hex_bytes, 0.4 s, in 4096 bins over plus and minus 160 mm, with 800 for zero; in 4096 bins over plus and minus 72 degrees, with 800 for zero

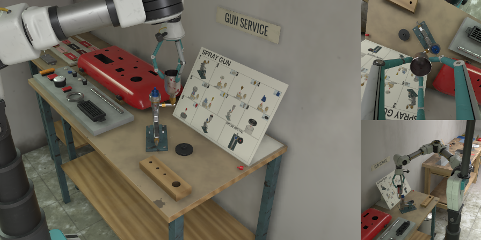R -27 580 1188, 0 100 0, -52 0 85, 50, tips 0 -32 198, 27 16 198, -27 16 198. Base. Camera 814, 0 54 84, 100 0 0

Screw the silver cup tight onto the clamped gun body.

7FD7FD8048097F9D0ACB6800800800800800800800800800800800800
